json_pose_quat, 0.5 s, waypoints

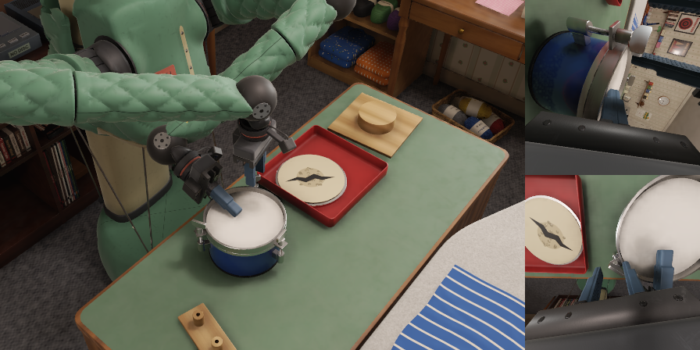R 610 -233 990, 1 1 -100, 20 -98 0, 36. L 627 -325 965, 94 -4 -33, 33 -1 94, 0. Base. Camera 1177 -961 1926, -42 56 -71, 79 61 1
{"right": {"position": [0.610, -0.233, 0.990], "rotation": [0.002, -0.995, -0.102, -0.004], "gripper": 0.036}, "left": {"position": [0.627, -0.325, 0.965], "rotation": [0.420, 0.588, 0.565, 0.398], "gripper": 0.000}, "base": [0.000, 0.000, 0.000]}

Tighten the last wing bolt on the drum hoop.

{"right": {"position": [0.611, -0.239, 0.989], "rotation": [0.000, -0.995, -0.102, -0.002]}, "left": {"position": [0.627, -0.324, 0.953], "rotation": [0.407, 0.597, 0.572, 0.389]}}
